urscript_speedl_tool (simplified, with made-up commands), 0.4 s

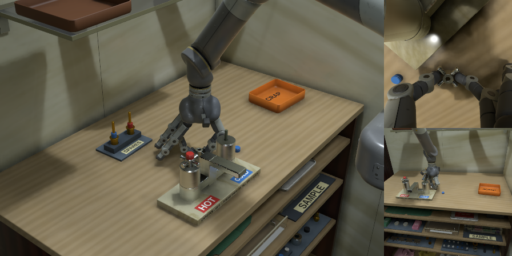R 24 836 1305, 0 100 0, -99 0 -12, 29, tips 0 -27 175, 30 113 167, 0 25 178, -30 113 167. Camera 860, 0 51 86, 100 0 0

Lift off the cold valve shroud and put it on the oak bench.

speedl(in_tool([0.023, -0.012, -0.103, 0.00, 0.00, 0.00]), a=5)
rq_move(202)
set_thumb([0.000, -0.003, 0.000])
set_index([0.000, 0.015, -0.014])
set_middle([0.000, 0.003, 0.000])
set_ring([0.000, 0.015, -0.014])
